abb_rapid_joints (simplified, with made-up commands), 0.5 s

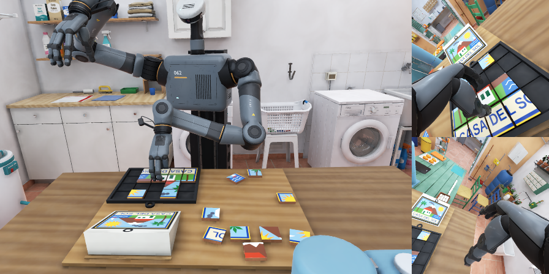R joints 93 79 -52 112 87 -92 55, 562 -201 453, 0 0 -100, 100 0 0, 96, tips 17 -13 122, 29 106 123, 6 107 125, -18 107 121. L joints 36 20 -60 116 12 -109 85, 464 -22 55, -13 -3 -99, -96 -24 13, 56, tips 16 -10 124, 27 -82 125, 6 -82 125, -13 -42 58. Torso joints 717. Base. Camera 1251 410 497, -90 -29 -34, -29 96 -3
T_ROB_R: MoveAbsJ [92.5,79.1,-51.6,111.7,87.2,-91.8,54.8], v10, fine, tool0;
T_ROB_R: g_MoveTo 96.0;
T_ROB_R: Set_thumb [16.8,-12.7,121.9];
T_ROB_R: Set_index [29.1,106.0,123.5];
T_ROB_R: Set_middle [5.6,107.0,124.6];
T_ROB_R: Set_ring [-18.0,106.8,121.1];
T_ROB_L: MoveAbsJ [35.7,20.4,-59.7,115.5,12.3,-108.8,85.1], v10, fine, tool0;
T_ROB_L: g_MoveTo 55.5;
T_ROB_L: Set_thumb [16.2,-10.3,123.6];
T_ROB_L: Set_index [26.8,-82.1,124.8];
T_ROB_L: Set_middle [5.6,-82.5,124.9];
T_ROB_L: Set_ring [-13.5,-42.2,57.7];
Set_torso [716.7];
Set_base [0.0,0.0,0.0];

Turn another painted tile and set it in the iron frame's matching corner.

T_ROB_R: MoveAbsJ [92.6,79.1,-51.6,111.7,87.2,-91.9,54.9], v10, fine, tool0;
T_ROB_R: Set_index [29.1,105.9,123.5];
T_ROB_L: MoveAbsJ [29.0,40.3,-51.5,129.6,21.0,-94.5,65.6], v200, fine, tool0;
T_ROB_L: g_MoveTo 58.0;
T_ROB_L: Set_thumb [16.4,-9.7,123.6];
T_ROB_L: Set_index [26.5,-84.1,124.8];
T_ROB_L: Set_middle [5.6,-84.0,124.9];
T_ROB_L: Set_ring [-13.3,-40.6,65.7];
